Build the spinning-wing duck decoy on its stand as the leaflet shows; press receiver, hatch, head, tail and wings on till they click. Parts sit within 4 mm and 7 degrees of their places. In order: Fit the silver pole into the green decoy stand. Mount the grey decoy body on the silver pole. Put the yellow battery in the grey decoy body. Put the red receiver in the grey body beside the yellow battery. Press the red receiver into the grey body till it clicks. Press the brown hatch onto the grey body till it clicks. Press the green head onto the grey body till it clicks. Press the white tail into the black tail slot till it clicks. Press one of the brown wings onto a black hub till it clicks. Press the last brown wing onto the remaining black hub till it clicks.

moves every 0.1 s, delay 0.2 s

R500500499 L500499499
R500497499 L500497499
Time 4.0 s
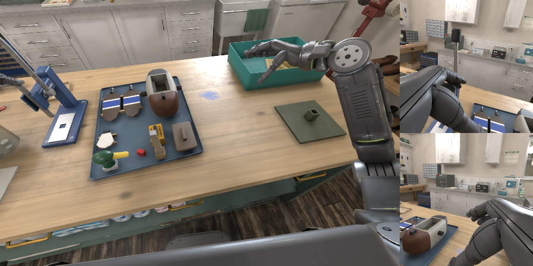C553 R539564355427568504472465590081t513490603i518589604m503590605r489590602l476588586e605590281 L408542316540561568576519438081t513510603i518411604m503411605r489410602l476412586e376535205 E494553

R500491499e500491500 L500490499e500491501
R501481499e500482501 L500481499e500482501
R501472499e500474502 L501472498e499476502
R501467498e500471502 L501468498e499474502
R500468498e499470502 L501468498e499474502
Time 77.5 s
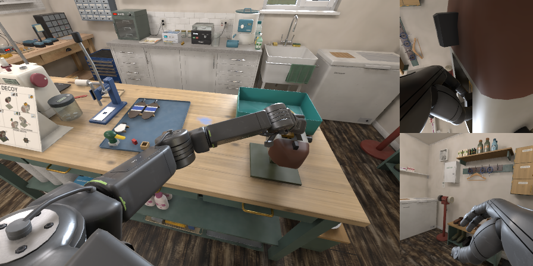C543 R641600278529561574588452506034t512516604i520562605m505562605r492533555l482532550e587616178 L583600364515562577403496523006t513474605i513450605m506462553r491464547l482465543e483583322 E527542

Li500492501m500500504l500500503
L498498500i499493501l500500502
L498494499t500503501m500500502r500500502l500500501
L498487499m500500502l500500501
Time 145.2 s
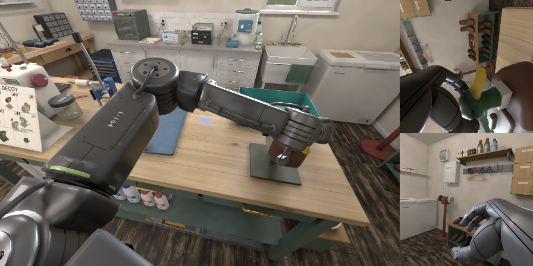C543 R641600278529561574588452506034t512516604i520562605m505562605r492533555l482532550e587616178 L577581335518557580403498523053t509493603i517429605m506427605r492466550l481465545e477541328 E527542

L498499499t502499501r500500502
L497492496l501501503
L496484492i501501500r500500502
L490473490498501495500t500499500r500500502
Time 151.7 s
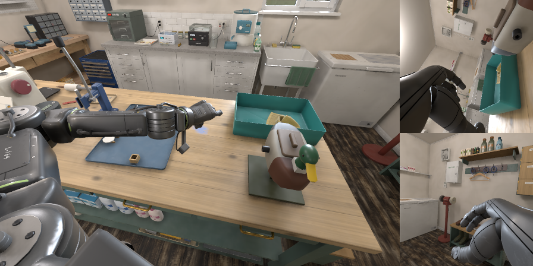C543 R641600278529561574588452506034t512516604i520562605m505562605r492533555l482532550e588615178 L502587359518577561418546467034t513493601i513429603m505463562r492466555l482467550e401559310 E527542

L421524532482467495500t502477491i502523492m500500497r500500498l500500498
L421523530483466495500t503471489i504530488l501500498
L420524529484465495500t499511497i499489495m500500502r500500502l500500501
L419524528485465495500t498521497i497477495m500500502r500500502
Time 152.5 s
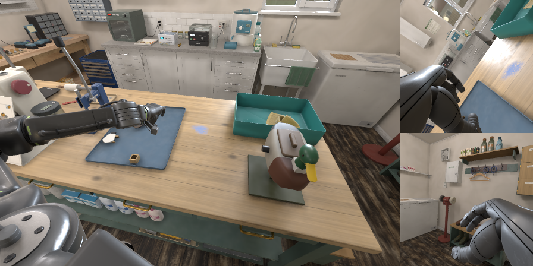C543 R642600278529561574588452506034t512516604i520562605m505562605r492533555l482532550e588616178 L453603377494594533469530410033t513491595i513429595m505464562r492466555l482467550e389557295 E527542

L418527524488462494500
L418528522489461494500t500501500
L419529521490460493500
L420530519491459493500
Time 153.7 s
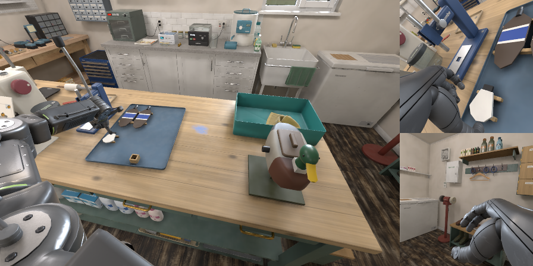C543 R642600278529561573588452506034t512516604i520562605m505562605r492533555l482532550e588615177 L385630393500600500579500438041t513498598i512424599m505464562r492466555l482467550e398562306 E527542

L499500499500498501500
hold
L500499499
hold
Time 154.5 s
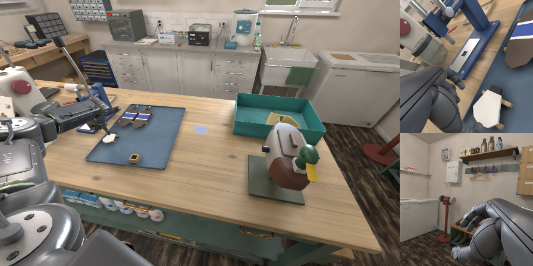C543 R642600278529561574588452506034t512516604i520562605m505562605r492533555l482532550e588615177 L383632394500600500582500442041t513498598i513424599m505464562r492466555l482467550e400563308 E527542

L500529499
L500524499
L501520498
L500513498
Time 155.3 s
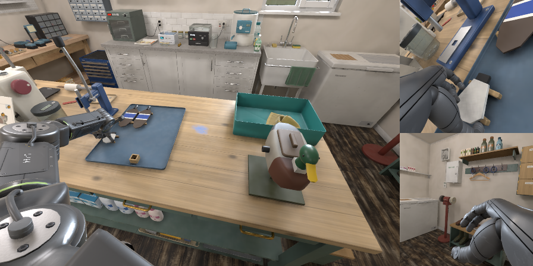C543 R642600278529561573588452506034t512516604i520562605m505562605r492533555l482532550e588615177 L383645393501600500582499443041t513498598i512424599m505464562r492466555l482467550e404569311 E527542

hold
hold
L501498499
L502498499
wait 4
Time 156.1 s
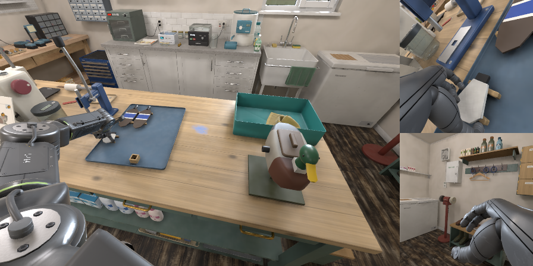C543 R642600278529561573588452506034t512516604i520562605m505562605r492533555l482532550e588615177 L384644393500600500582499443041t513498598i513424599m505464562r492466555l482467550e404569311 E527542

L500500498t500495494i500505494
L499501498
Lt500495495i500504494
Lt500496497i500504497
Lt500494498i500505498
Lt500499500i500501500
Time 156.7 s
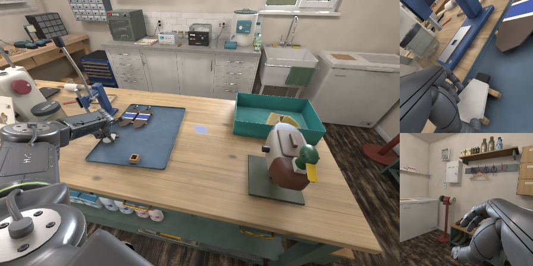C543 R642600278529561574588452506034t512516604i520562605m505562605r492533555l482532550e588615177 L384645393500600500582499443033t513492592i513430592m505464562r492466555l482467550e404569311 E527542

Lt500496500i501505500m500500499r500500499l500500499
Lt500495500i501506499m500500498r500500498l500499498
Li501507499m500500497r500500497l501500498
Lt500493499l501500498
Lt500492499i501508498m500500498r500500498l500500498
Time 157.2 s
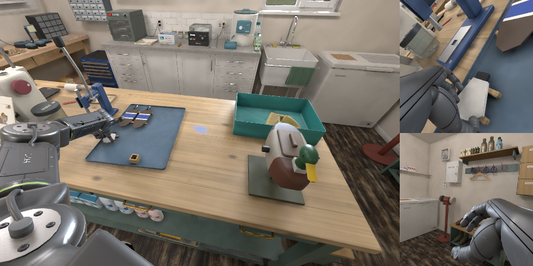C543 R642600278529561574588452506034t512516604i520562605m505562605r492533555l482532550e588615178 L383645393500600500582499443031t513490592i513431592m505463561r492466554l482467549e404569311 E527542

Li501509498m500500498
Lt500491499i501510498r500499498
hold
Lt501489498i502511497m500500498l500499499
hold
Lt501488498i502513497r500499499l501499499
Lt501486497i502515496m500499499l501500499
hold
Lt501485496i503516495m500499499r500500499l500500499
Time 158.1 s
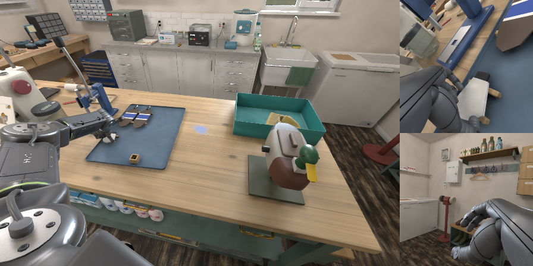C543 R642600278529561574588452506034t512516604i520562605m505562605r492533555l482532550e588615178 L383645393501600500582499443031t513490592i513430592m505462555r492465549l482466545e404569311 E527542

hold
Lt501483495i503518494m500500499r499500498l500499499
hold
Lt501483495i503520493m500500499
hold
L500499499t500482495i503521493m500500499r500499499l500500499
L500496499
L500491499
L500484499
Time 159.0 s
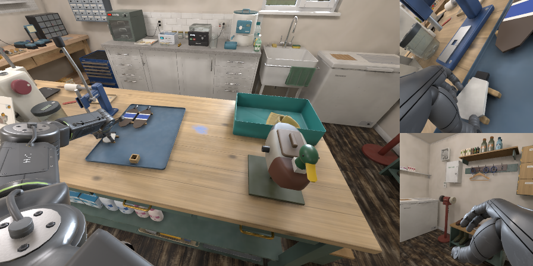C543 R642600278529561574588452506034t512516604i520562605m505562605r492533555l482532550e588615178 L384645393501600500582499443030t513489592i512430592m505462553r491464547l482465543e404569311 E527542

L500479498
L501482498
hold
hold
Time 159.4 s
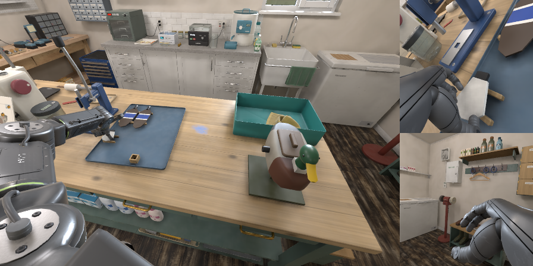C543 R642600278529561574588452506034t512516604i520562605m505562605r492533555l482532550e588615177 L383640393500600500582500443030t513489592i512430592m505462553r491464547l482465543e402566309 E527542

hold
hold
hold
L499474500501501500500
L499450502502502499500
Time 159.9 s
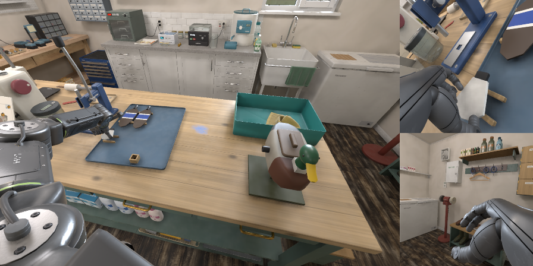C543 R642600278529561573588452506034t512516604i520562605m505562605r492533555l482532550e588615177 L384639393500600500582499443030t513489592i512430592m505462553r491464547l482465543e402566309 E527542

L498429502
L499421500502502499500
L500418498500500500500
L502421496499498501500
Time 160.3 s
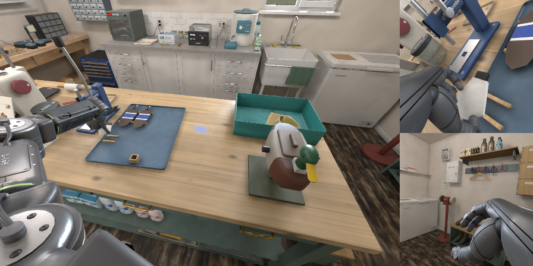C543 R642600278529561573588452506034t512516604i520562605m505562605r492533555l482532550e588615177 L383625394501600501581500442030t513489592i512430592m505462553r491464547l482465543e397561305 E527542

L501442496
L502466496
hold
L500494498
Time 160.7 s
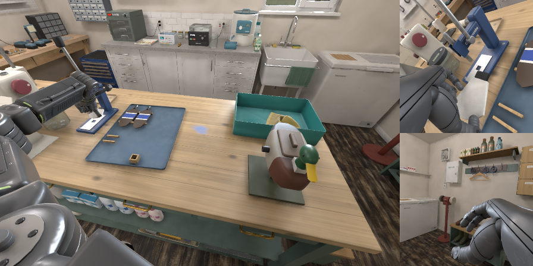C543 R642600278529561574588452506034t512516604i520562605m505562605r492533555l482532550e588615178 L383603393501600501582500443030t513489593i512430592m505462553r491464547l482465543e396557303 E527542

hold
hold
hold
L501499499 B500501495
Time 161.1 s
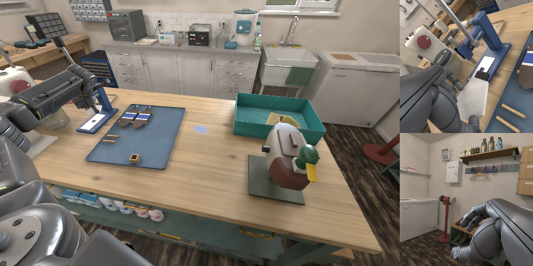C543 R642600278529561573588452506034t512516604i520562605m505562605r492533555l482532550e588615177 L383601393500600500582500443030t513489593i512430592m505462553r491464547l482465543e396557303 E527542

B499504487
B499507477
B498509467
B498512458
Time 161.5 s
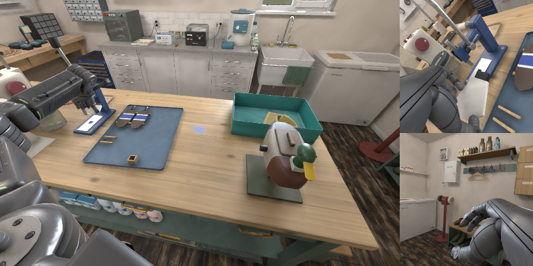C543 R641600278529561574588452506034t512516604i520562605m505562605r492533555l482532550e587615178 L383601393500600500582500443030t513489593i512430592m505462553r491464547l482465543e395557303 E527542

B498514450
B498517442
B497518435
B497520429
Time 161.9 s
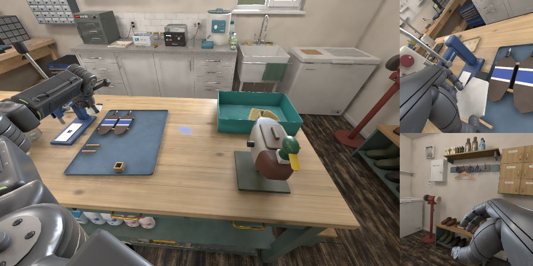C543 R642600278529561574588452506034t512516604i520562605m505562605r492533555l482532550e588615178 L383601393500600500582500443030t513489593i512430592m505462553r491464547l482465543e396557304 E527542

B497521425
B497523421
B497524418
B497524416
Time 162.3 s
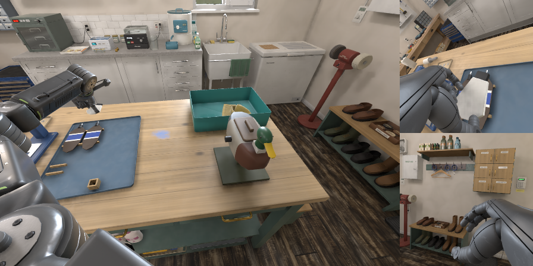C543 R642600278529561574588452506034t512516604i520562605m505562605r492533555l482532550e588615178 L383601393500600500582500443030t513489593i512430592m505462553r491464547l482465543e396557304 E527542

B497524415
B497524416
B497523418
B497522421
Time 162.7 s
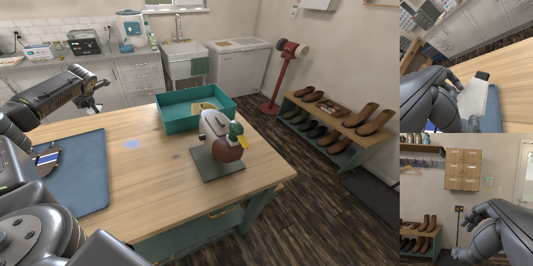C543 R642600278529561574588452506034t512516604i520562605m505562605r492533555l482532550e588615178 L384601393500600500582500443030t513489592i512430592m505462553r491464547l482465543e396557303 E527542

B498521425
B498520431
B497518437
B497516444
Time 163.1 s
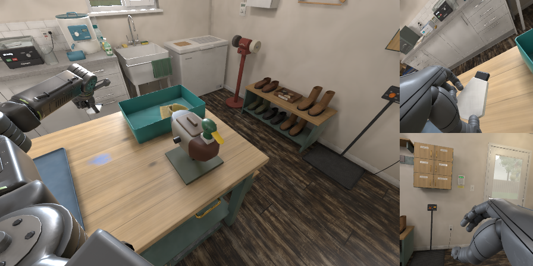C543 R642600278529561574588452506034t512516604i520562605m505562605r492533555l482532550e588615178 L384601393500600500582500443030t513489593i512430592m505462553r491464547l482465543e396557304 E527542

B498514451
B498511460
Lt500482493m500500499 B498509469
B499506479
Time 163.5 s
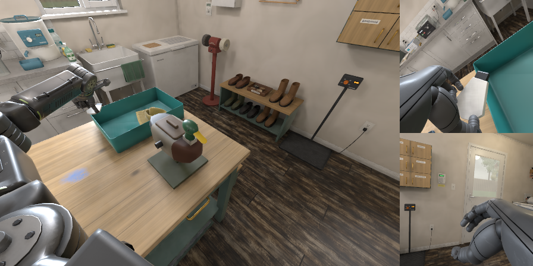C543 R642600278529561574588452506034t512516604i520562605m505562605r492533555l482532550e588615177 L384601393500600500582500443030t513489592i512430592m505462553r491464547l482465543e396557303 E527542

B500503488
hold
hold
hold
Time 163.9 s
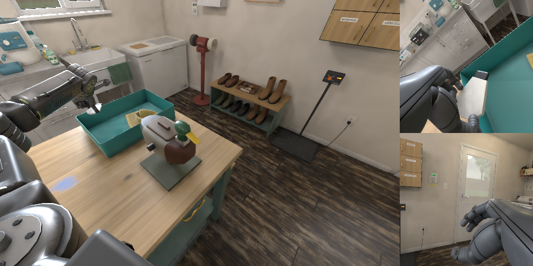C543 R642600278529561573588452506034t512516604i520562605m505562605r492533555l482532550e588615177 L384601393500600500582500443030t513488592i512429593m505462552r491464547l482465543e396557303 E527542

hold
hold
hold
hold
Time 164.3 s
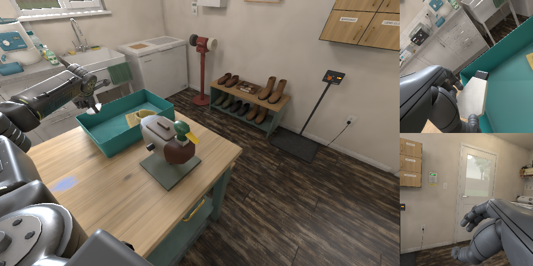C543 R642600278529561574588452506034t512516604i520562605m505562605r492533555l482532550e588615177 L384601393500600500582500443030t513488592i512429593m505462552r491464547l482465543e396557303 E527542

hold
L506499500499510498500
L512499502497520497500
L517500503496529496500
L520500503496532496500
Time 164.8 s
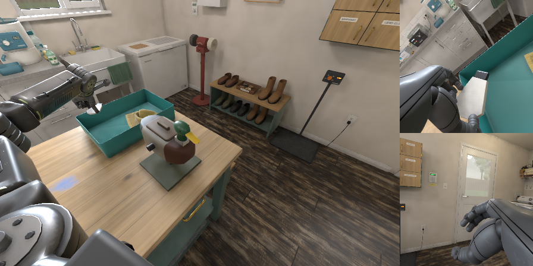C543 R642600278529561573588452506034t512516604i520562605m505562605r492533555l482532550e588615177 L385601394502600499578498437030t513488592i512429593m505462552r491464547l482465543e395557303 E527542

L521499503497534496500
L522499503498534497500
L523499503498535498500
L523499502498535498500
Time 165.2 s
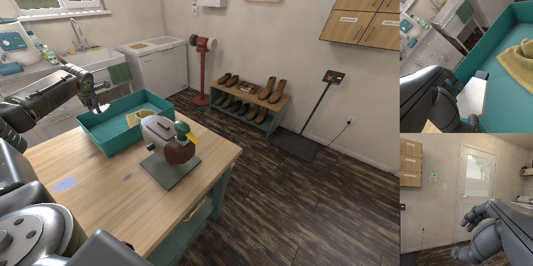C543 R642600278529561573588452506034t512516604i520562605m505562605r492533555l482532550e588615177 L391602395504600494551492414030t513488592i512429593m505462552r491464547l482465543e394557302 E527542

L524499502498535499500
L524499501499534499500
L525500501500534500500
L525499500500534500500
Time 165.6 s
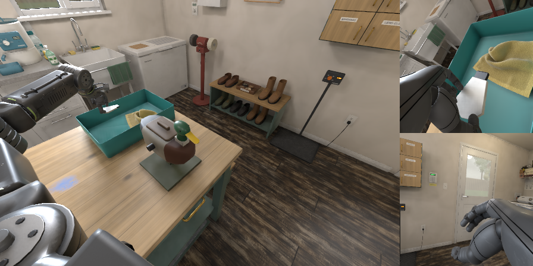C543 R642600278529561573588452506034t512516604i520562605m505562605r492533555l482532550e588615178 L398602396502599490516490402030t513488592i512429593m505462552r491464547l482465543e395557302 E527542

L525499500500535500500
L525499499501535500500
L525500499501535500500
L525500498502535500500
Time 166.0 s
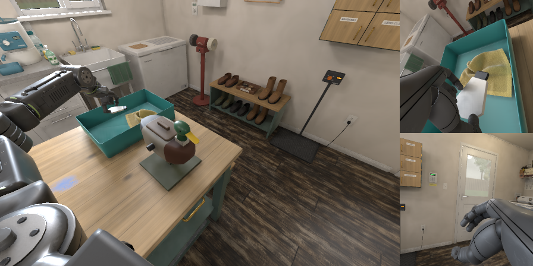C543 R642600278529561574588452506034t512516604i520562605m505562605r492533555l482532550e588615177 L406602396498599489480489403030t513488592i512429593m505462552r491464547l482465543e396558304 E527542

L525499498502535500500
L525500497502535499500
L524499496503535499500
L524500495503535499500e512502513
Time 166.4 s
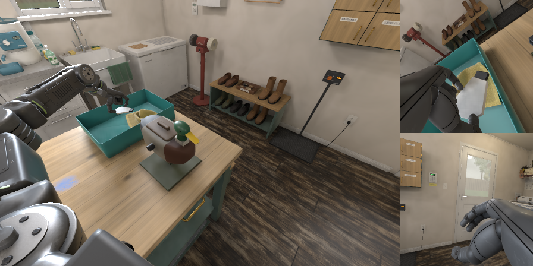C543 R642600278529561573588452506034t512516604i520562605m505562605r492533555l482532550e588615177 L413602396495600493446491416030t513488592i512429593m505462552r491464547l482465543e399559307 E527542

L523499495504534499500e512500513
L523499495504534498500
L522499494504534498500
L521500494504533498500
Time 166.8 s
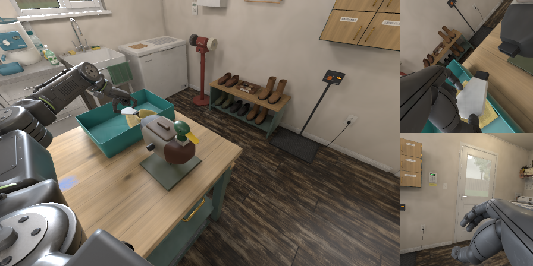C543 R642600278529561573588452506034t512516604i520562605m505562605r492533555l482532550e588615177 L420603395494600498419494441030t513488592i512429593m505462552r491464547l482465543e402559311 E527542

L515499495503524498500
L509499496502514499500t499484493i504522492
hold
hold
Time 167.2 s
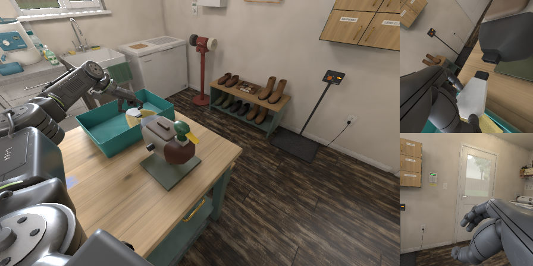C543 R641600278529561573588452506034t512516604i520562605m505562605r492533555l482532550e588615177 L425603394496600503406498466030t513488592i512429593m505462552r491464547l482465543e406560314 E527542

hold
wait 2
L502500498500500499500
L504501498
L505502497500501498500
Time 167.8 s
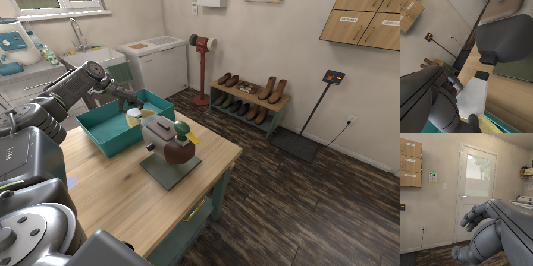C543 R642600278529561573588452506034t512516604i520562605m505562605r492533555l482532550e588615177 L426603394496600503405498468030t513488592i512429593m505462552r491464547l482465543e406560314 E527542

L506502496
L506501496501501498500
L506501496
L506500495
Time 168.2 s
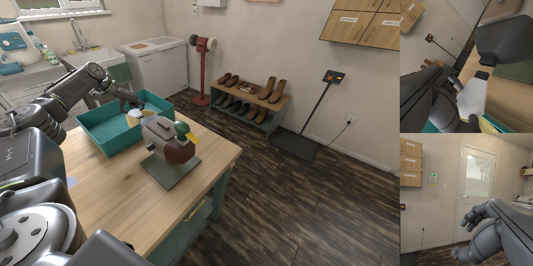C543 R642600278529561573588452506034t512516604i520562605m505562605r492533555l482532550e588615177 L427604393498600503405499469030t513488592i512429593m505462552r491464547l482465543e406561314 E527542

L507500494
L506499494500500499500
L506499494
L506499494
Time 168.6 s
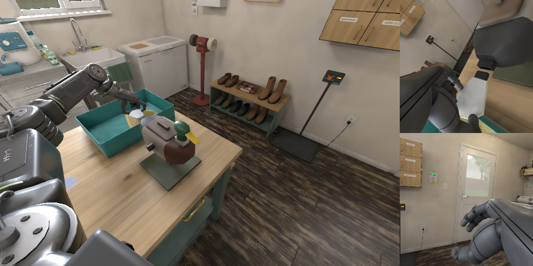C543 R642600278529561573588452506034t512516604i520562605m505562605r492533555l482532550e588615177 L429604392499600504405500469030t513488592i512429593m505462552r491464547l482465543e404561312 E527542

L506499494
L506499494
L505499494
L505499494
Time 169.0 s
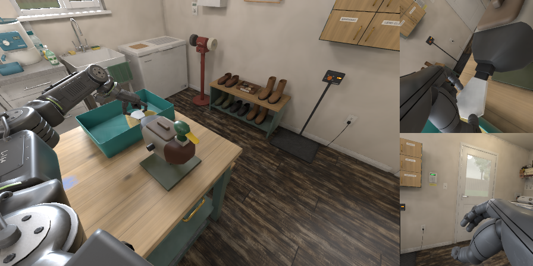C543 R642600278529561573588452506034t512516604i520562605m505562605r492533555l482532550e588615177 L431604391500600504405501469030t513488592i512429593m505462552r491464547l482465543e403561311 E527542

L504499494
hold
L502499497
hold
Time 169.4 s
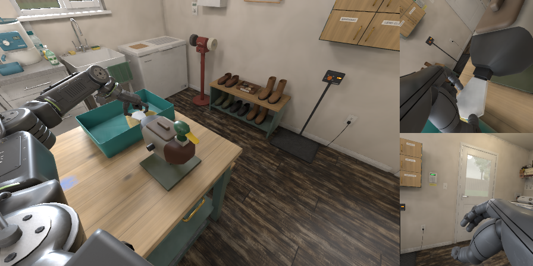C543 R642600278529561573588452506034t512516604i520562605m505562605r492533555l482532550e588615177 L432604390500600504405501469030t513488592i512429593m505462552r491464547l482465543e402561310 E527542

hold
Lt499481493i505525490
L502497498501500501500t499478491i505528488
L503495496502500502500t500477490i505528487
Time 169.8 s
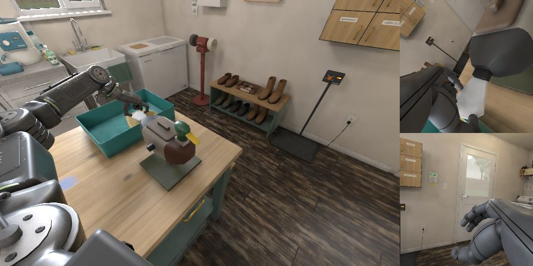C543 R642600278529561573588452506034t512516604i520562605m505562605r492533555l482532550e588615177 L433604389500600504405501469030t513488592i513429593m505462552r491464547l482465543e402561310 E527542

L504494495503500503500
L504493495503500503500
L504494495
L505495494502501502500
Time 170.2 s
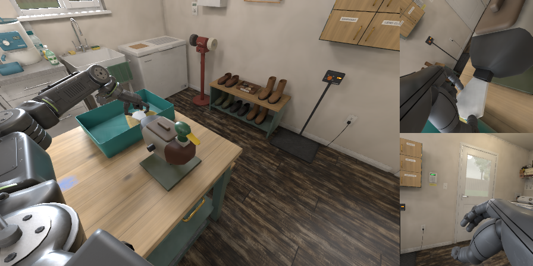C543 R642600278529561573588452506034t512516604i520562605m505562605r492533555l482532550e588615177 L433603389497600506405499469029t511488593i513429593m505462552r491464547l482465543e401560309 E527542

L506497494
L507498493
L508499492t504477489
L509499491
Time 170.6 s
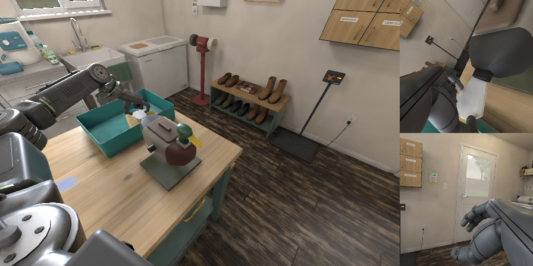C543 R642600277529561573587452506034t512516604i520562605m505562605r492533555l482532550e588615177 L434602388496600508405498469029t509487593i513429593m505462552r491464547l482465543e400559307 E527542

L510499490
L511499489t506475489i505527488
L511499489
L503498497500501500500
